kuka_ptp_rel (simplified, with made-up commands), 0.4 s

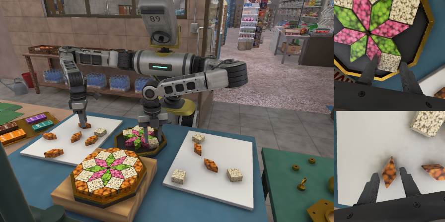R joints 110 70 -116 122 -88 80 -71, 362 -292 43, 0 0 -100, 85 52 0, 41. L joints 102 28 -106 109 -83 76 -67, 390 71 49, 0 0 -100, -56 83 0, 43. Torso joints 366. Base. Camera 1028 348 518, -85 -29 -44, -32 95 0

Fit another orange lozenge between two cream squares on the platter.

R: PTP_REL {A1 0.64, A2 0.14, A3 0.55, A4 0.12, A5 0.72, A6 0.91, A7 -0.08}
R: GRIP(23.2)
L: PTP_REL {A1 0.44, A2 0.16, A3 0.36, A4 0.20, A5 0.49, A6 0.43, A7 -0.01}
L: GRIP(53.1)
